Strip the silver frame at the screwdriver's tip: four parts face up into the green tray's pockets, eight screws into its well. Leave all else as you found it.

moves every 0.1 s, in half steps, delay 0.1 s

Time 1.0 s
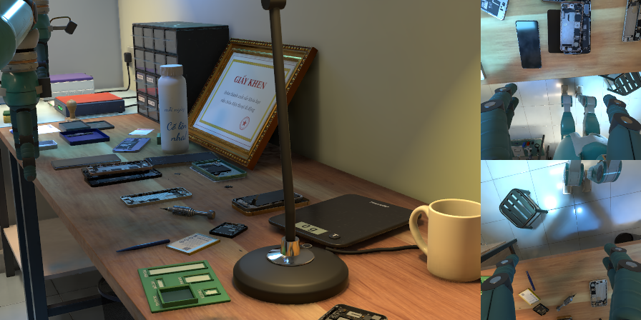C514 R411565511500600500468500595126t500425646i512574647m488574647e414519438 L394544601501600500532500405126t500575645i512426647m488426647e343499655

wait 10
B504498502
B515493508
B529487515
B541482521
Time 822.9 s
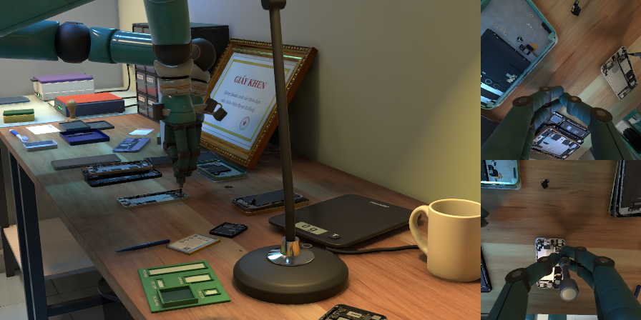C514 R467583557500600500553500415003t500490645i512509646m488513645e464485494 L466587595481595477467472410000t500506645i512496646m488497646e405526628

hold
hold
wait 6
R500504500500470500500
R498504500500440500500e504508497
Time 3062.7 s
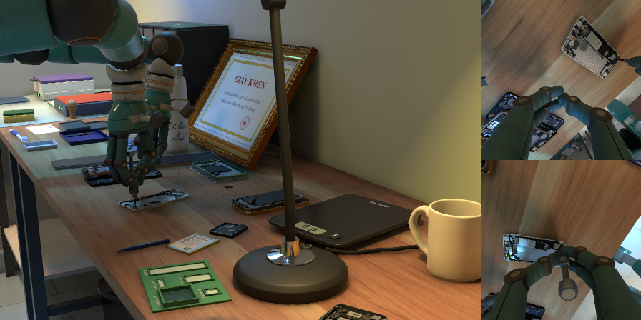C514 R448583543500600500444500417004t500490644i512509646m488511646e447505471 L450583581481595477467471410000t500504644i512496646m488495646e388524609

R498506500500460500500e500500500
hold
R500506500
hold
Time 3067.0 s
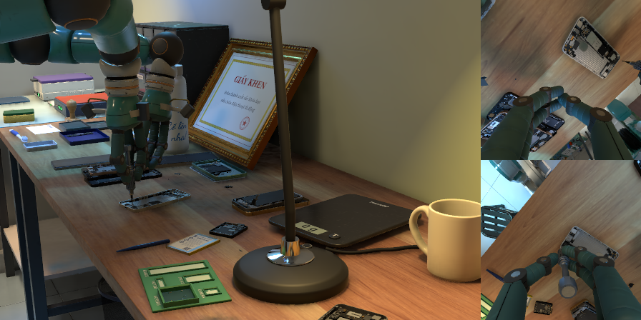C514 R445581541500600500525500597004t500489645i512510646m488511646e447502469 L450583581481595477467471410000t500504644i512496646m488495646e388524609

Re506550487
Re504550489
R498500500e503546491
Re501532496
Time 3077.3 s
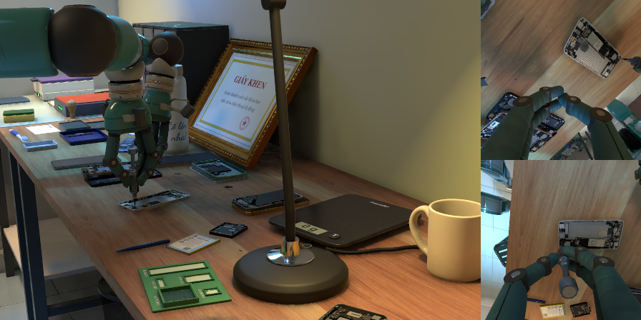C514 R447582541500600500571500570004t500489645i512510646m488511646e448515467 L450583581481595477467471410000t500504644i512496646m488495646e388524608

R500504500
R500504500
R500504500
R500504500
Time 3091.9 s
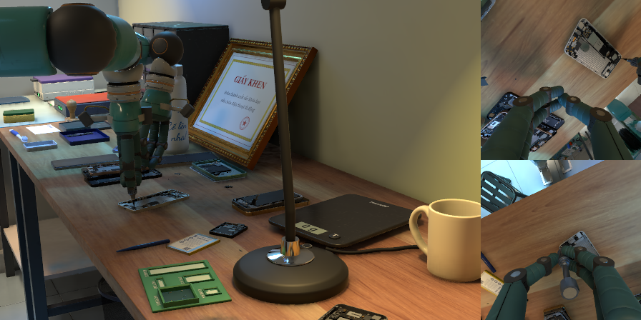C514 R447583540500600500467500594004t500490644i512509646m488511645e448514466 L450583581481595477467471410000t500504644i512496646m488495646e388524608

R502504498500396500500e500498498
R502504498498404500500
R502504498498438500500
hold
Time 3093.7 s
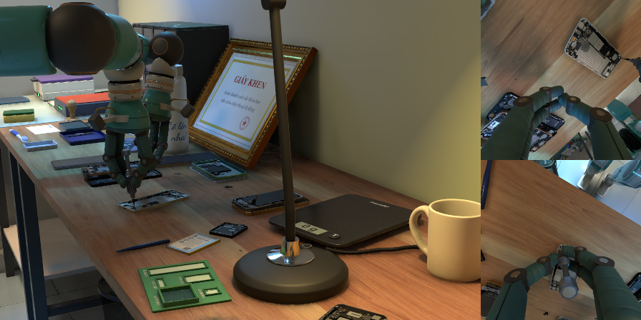C514 R447582539500600500416500555004t500489645i512509646m488511645e448514465 L450583581481595477467471410000t500504644i512496647m488495646e388524608

R500506500 Li500502499
hold
R500504500
Rt500516493i500490496m500484493
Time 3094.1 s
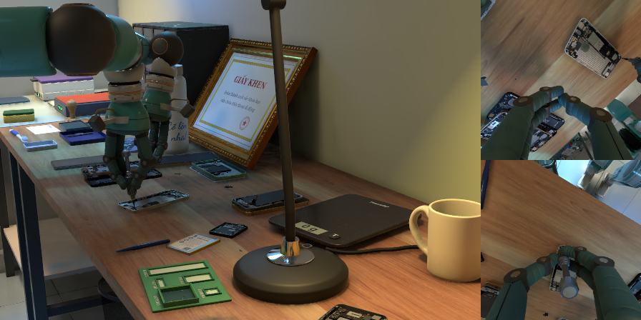C514 R447583539500600500416500555004t500489645i512509646m488511645e447514465 L450583581481595477467471410000t500504644i512496646m488495646e388524608

Rt500518491i500488495m500483492
Rt500520490i500486494m500481491
hold
Ri500487494
R500502500
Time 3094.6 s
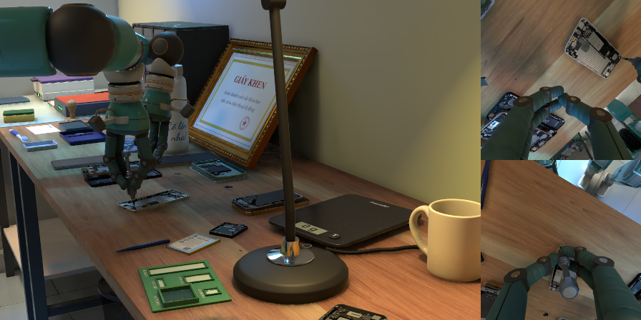C514 R447583539500600500416500555004t500489645i512509646m488511645e448514465 L450583581481595477467471410000t500504644i512496646m488495646e388524608

R500498500
R498496500
Rt500517491i500489495m500483492
Rt500513494i500492497m500486494
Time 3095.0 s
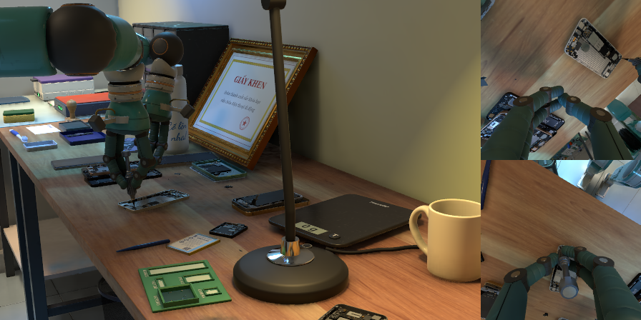C514 R447582539500600500416500555004t500489645i512509646m488511645e448514465 L450583581480595477467471410000t500504644i512496646m488495646e388524608

R500500500
R500504500t500514494
hold
R500504500
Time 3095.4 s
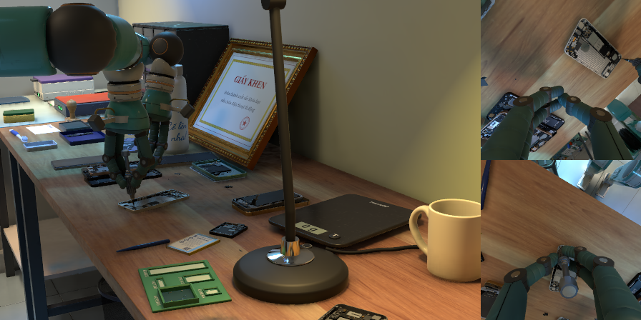C514 R447582539500600500416500555004t500489645i512509646m488511646e448514465 L450583581481595477467471410000t500504644i512496646m488495646e388524608

R500504500t500515493i500491496
R500506500t500514493i500492496
Rt500516492i500490496m500484493
Rt500518491i500488495m500483492
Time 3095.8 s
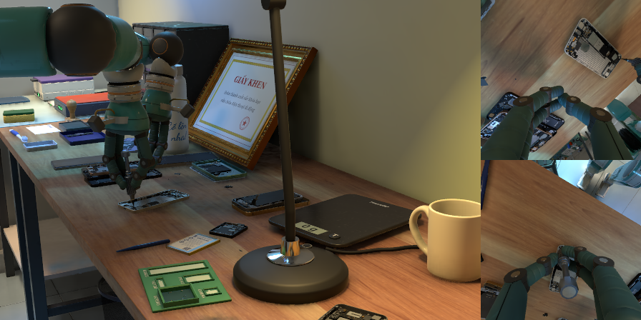C514 R447583539500600500416500555004t500489645i512509646m488511645e447514465 L450583581481595477467471410000t500504644i512496646m488495646e388524608

Rt500520489i500487494m500481491
hold
hold
hold
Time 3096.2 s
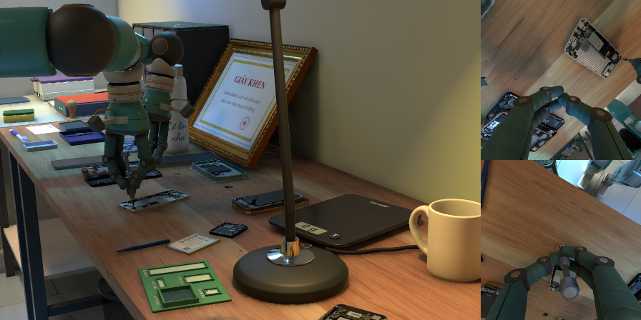C514 R447583539500600500416500555004t500490644i512509646m488511645e448514465 L450583581481595477467471410000t500504644i512496646m488495646e388524608

hold
hold
hold
hold
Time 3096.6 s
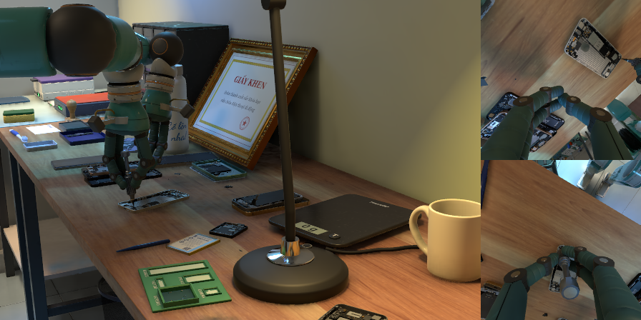C514 R447583539500600500416500555004t500490644i512509646m488511645e448514465 L450583581481595477467471410000t500504644i512496646m488495646e388524608

hold
hold
hold
R500500500
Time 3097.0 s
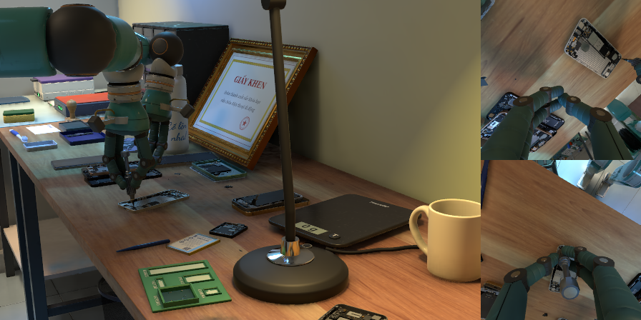C514 R447583539500600500416500555004t500490644i512509646m488511645e448514465 L450583581481595477467471410000t500504644i512496646m488495646e388524608

R500494500
hold
Rt500514493i500491496m500485493
Rt500513494i500492497m500486494
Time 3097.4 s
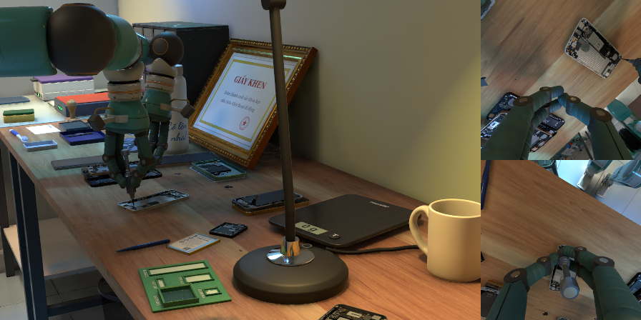C514 R447582539500600500416500555004t500490644i512509646m488511645e448514466 L450583581481595477467471410000t500504644i512496646m488495646e388524608

R502502500
R502504500
R500506500
hold
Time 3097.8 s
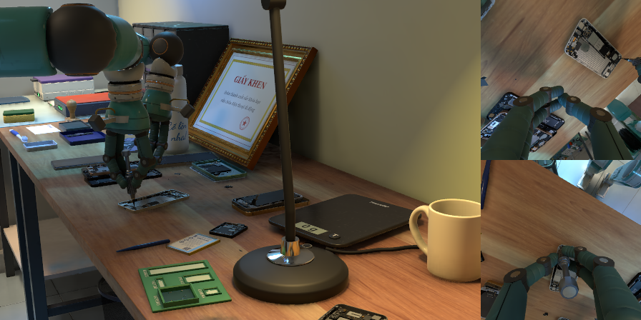C514 R447582539500600500416500555004t500489645i512509646m488511646e448514466 L450583581481595477467471410000t500504644i512496646m488495646e388524608

R500504500
Rt500516493i500490496m500484493 Lt500499500
Rt500515493i500491496m500485493
Rt500517492i500489496m500483493
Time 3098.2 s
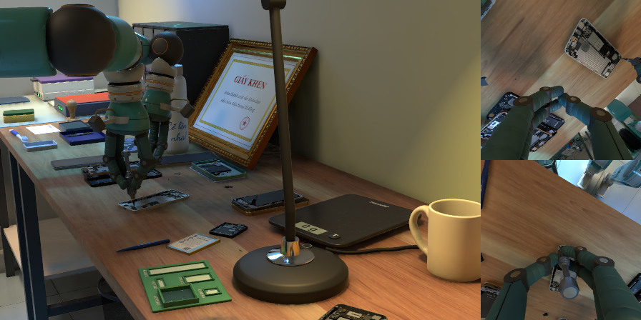C514 R447583539500600500416500555004t500489645i512509646m488511645e448514466 L450583581481595477467471410000t500504645i512496646m488495646e388524608

Rt500519490i500488494m500482491 Li500501499
Rt500520490i500487494m500481491
hold
R500500498
R500496498
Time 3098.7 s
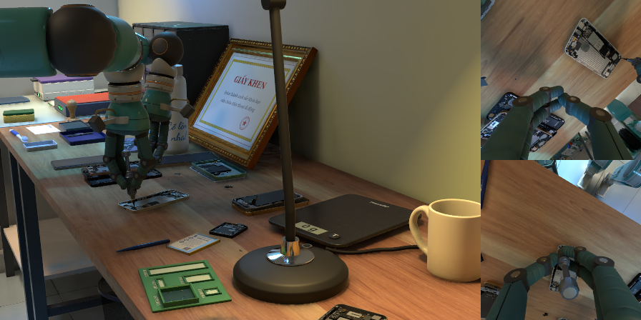C514 R447583539500600500416500555004t500489645i512509646m488511645e448514465 L450583581481595477467471410000t500504645i512496646m488495646e388524608

R500496500
Rt500515493i500492496m500485493
R498500500t500514494i500493497m500486494
R498502500
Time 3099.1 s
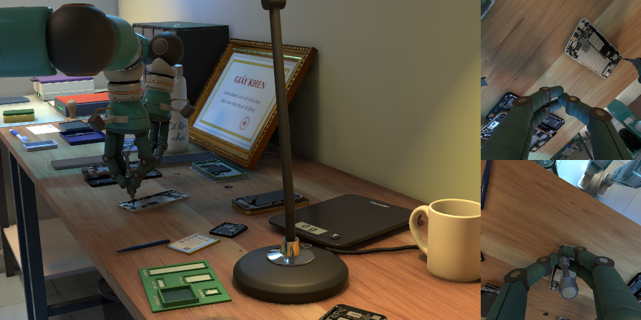C514 R447582539500600500416500555004t500489645i512509646m488511645e448514465 L450583581481595477467471410000t500504645i512496646m488495646e388524608

R500504500i500492497
R500504500
R500504500
R500504500
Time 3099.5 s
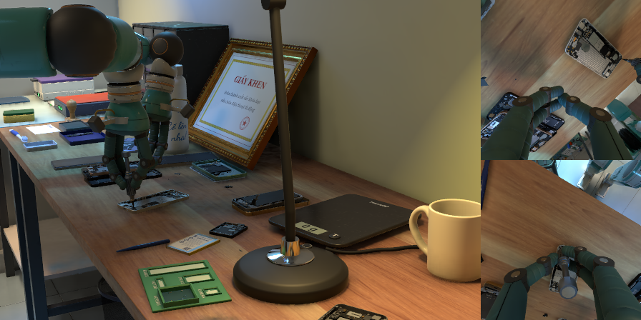C514 R447583539500600500416500555004t500489645i512509646m488511645e448515465 L450583581481595477467471410000t500504645i512496646m488495646e388524608

hold
Rt500516492i500490496m500484493
Rt500518491i500488495m500483492
Rt500520489i500487494m500481491
R500502500
R500498500
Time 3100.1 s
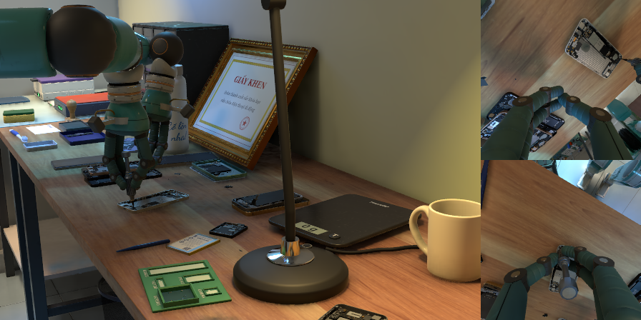C514 R447583539500600500416500555004t500489645i512509646m488511645e448515465 L450583581481595477467471410000t500504645i512496646m488495646e388524608

R500494500
Rt500518491i500489495m500483492
R500496498t500513494i500492497m500486494
R500500498
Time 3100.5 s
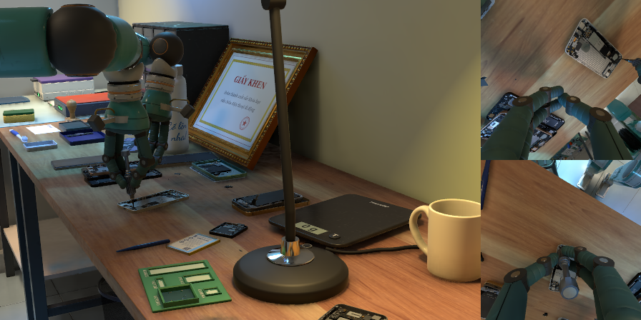C514 R447582539500600500416500555004t500489645i512509646m488511645e448514465 L450583581481595477467471410000t500504645i512496646m488495646e388524608

R502502500
R502504500
R500504500
R498504500 Lt500499499
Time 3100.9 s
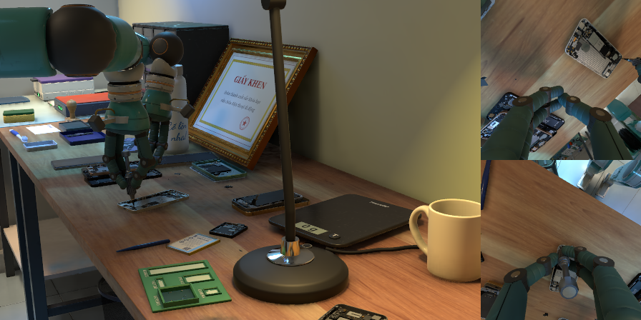C514 R447583539500600500416500555004t500489645i512509646m488511646e448515465 L450583581481595477467471410000t500504645i512496646m488495646e388524608

R500506500
Rt500516492i500490496m500484493
Rt500518491i500489495m500483492
Rt500520489i500487494m500481491
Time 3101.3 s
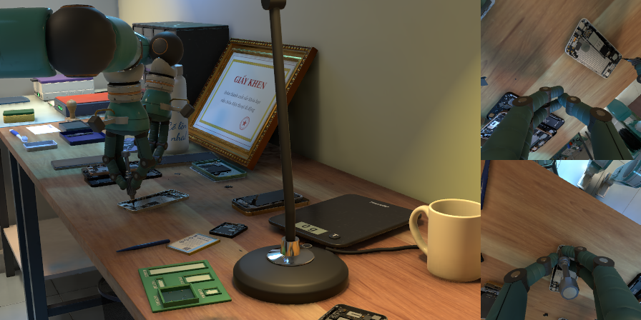C514 R447583539500600500416500555004t500489645i512509646m488511645e447515465 L450583581481595477467471410000t500504644i512496646m488495646e388524608

Li500502500
hold
hold
hold
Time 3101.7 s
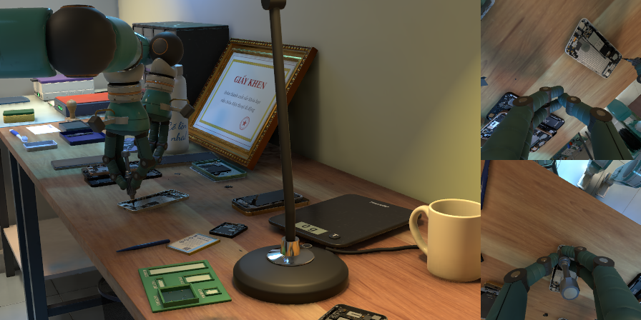C514 R447583539500600500416500555003t500490644i512509646m488511645e448515465 L450583581481595477467471410000t500504644i512496646m488495646e388524608

hold
hold
hold
hold
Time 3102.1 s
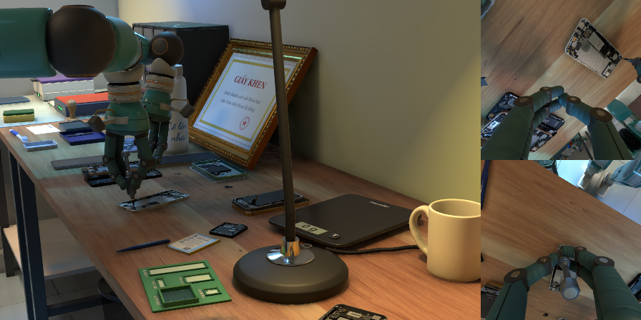C514 R447583539500600500416500555003t500490644i512509646m488511645e448515465 L450583581481595477467471410000t500504644i512496647m488495646e388524608

hold
hold
hold
R500500498
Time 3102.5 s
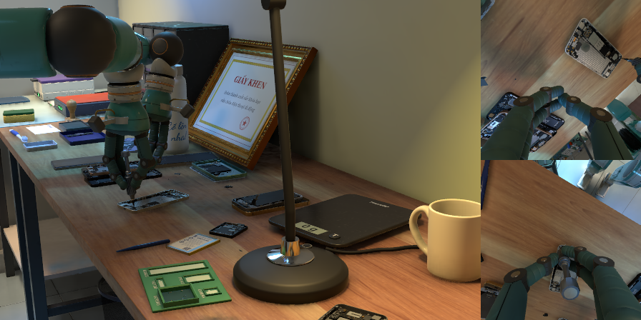C514 R447583539500600500416500555003t500490644i512509646m488511645e448515465 L450583581481595477467471410000t500504644i512496647m488495646e388524608

R500496498
R500496500
Rt500514493i500492496m500485493
Rt500513494i500492497m500486494
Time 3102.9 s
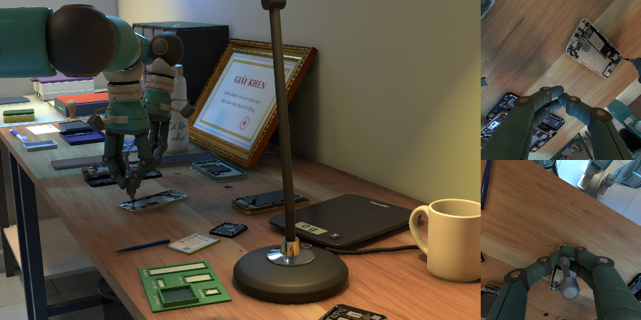C514 R447582539500600500416500555004t500490644i512509646m488511645e447514465 L450583581481595477467471410000t500504644i512496647m488495646e388524608

R500502500
R500504500i500492497
R500506500e500494502
hold
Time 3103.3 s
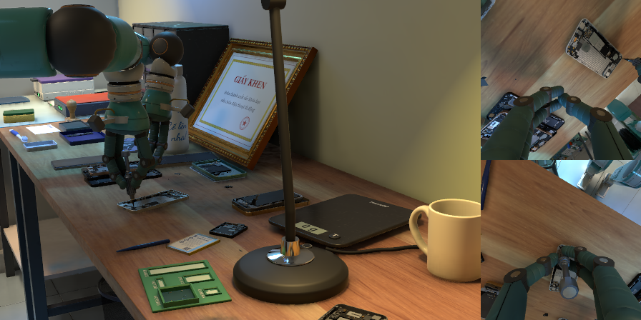C514 R447583539500600500416500555004t500489645i512509646m488511646e448515465 L450583581481595477467471410000t500504644i512496647m488495646e388524608

R500504500t500515493m500485493
Rt500517491i500490495m500483492
Rt500519490i500488494m500482491
Rt500520490i500487495m500481491
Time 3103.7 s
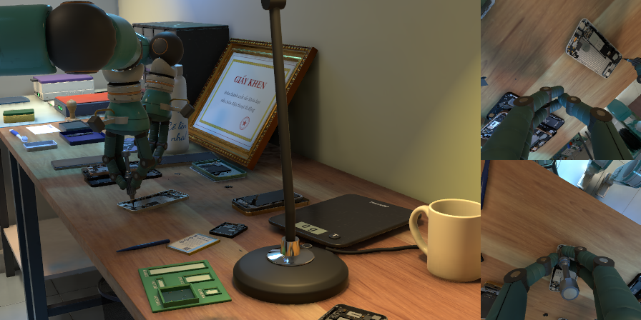C514 R447583539500600500416500555004t500489645i512509646m488511645e448514465 L450583581481595477467471410000t500504644i512496647m488495646e388524608

hold
hold
hold
hold
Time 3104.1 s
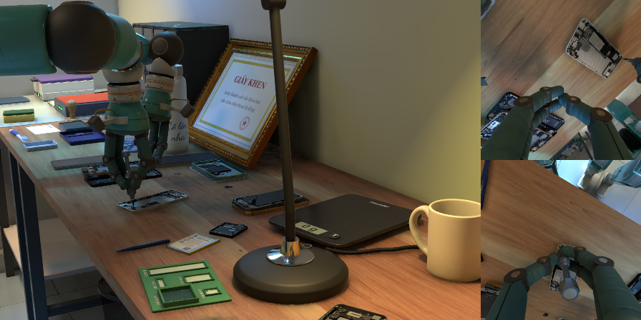C514 R447583539500600500416500555004t500489645i512509646m488511645e448514465 L450583581481595477467471410000t500504644i512496647m488495646e388524608

hold
hold
hold
hold
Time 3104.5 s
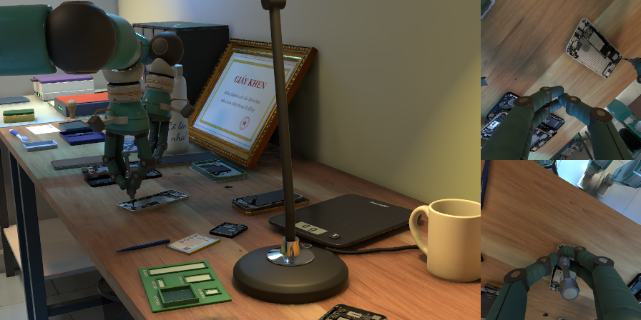C514 R447583539500600500416500555004t500489645i512509646m488511645e448514465 L450583581481595477467471410000t500504644i512496647m488495646e388524608

hold
hold
R500500498
R500496498
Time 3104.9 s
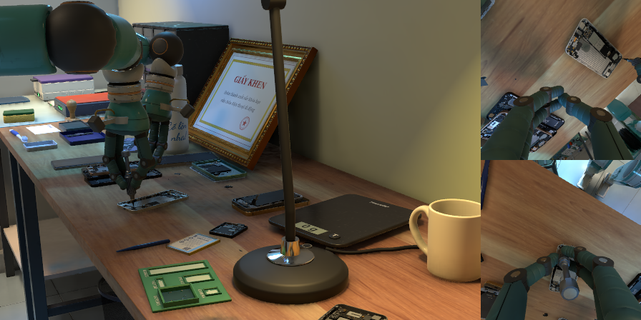C514 R447583539500600500416500555004t500489645i512509646m488511645e448514465 L450583581481595477467471410000t500504644i512496647m488495646e388524608

Rt500518491i500489495m500483492
R498498500t500514494i500493497m500486494
R498502500
hold
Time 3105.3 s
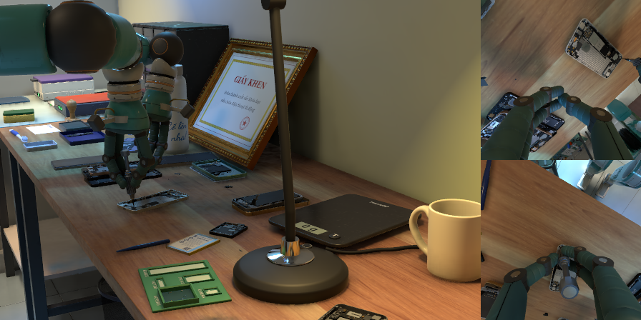C514 R447582539500600500416500555004t500489645i512509646m488511645e448513465 L450583581481595477467471410000t500504644i512496647m488495646e388524608

R500504500
R500504500
R500504500
R500504500
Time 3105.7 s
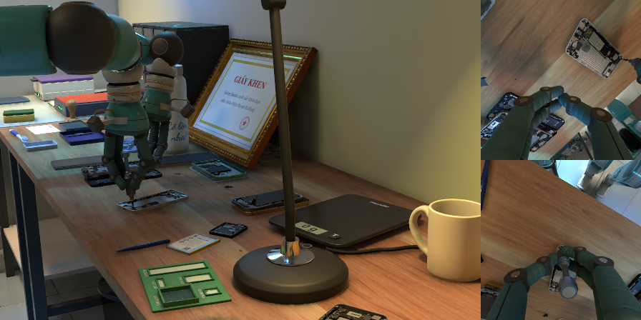C514 R447583539500600500416500555004t500489645i512509646m488511646e448514465 L450583581481595477467471410000t500504644i512496647m488495646e388524608

hold
Rt500516492i500491496m500484493
Rt500519491i500489495m500483492
Rt500521489i500487494m500481491
hold
R500500498t500520489
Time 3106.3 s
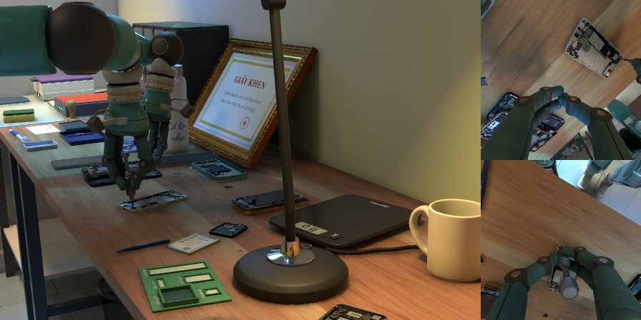C514 R447583539500600500416500555004t500490645i512509646m488511645e448514465 L450583581481595477467471410000t500504644i512496647m488495646e388524608

R500496498
R502496500
Rt500515493i500492496m500485493
R500500500t500513494i500493497m500486494
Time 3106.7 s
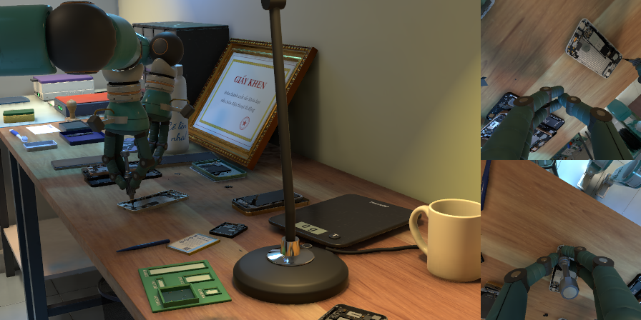C514 R447582539500600500416500555004t500489645i512509646m488511645e448514465 L450583581480595477467471410000t500504644i512496647m488495646e388524608

R500502500
R500504500i500492497
R500504500
R500506500
